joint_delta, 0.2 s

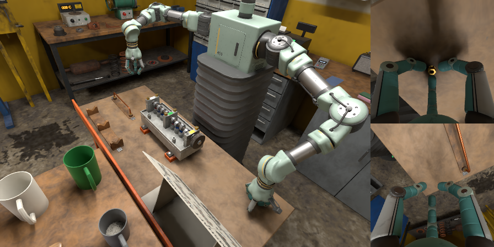R joints 92 81 -101 113 -123 99 -118, 376 -451 201, 0 0 -100, 50 -86 0, 27, tips 0 -22 147, 18 11 147, -19 10 147. L joints 63 72 -102 93 -119 61 20, 371 488 -1, 0 0 -100, 98 19 0, 27, tips 0 21 132, 19 -11 132, -18 -11 132. Torso joints 495. Base. Camera 885 609 780, -50 -57 -65, -77 63 5

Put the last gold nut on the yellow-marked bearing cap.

R500500500500500501500501t500500500i500500500m500500500 L498498500498501498501491t500495501i496502501m504502501 B500500500
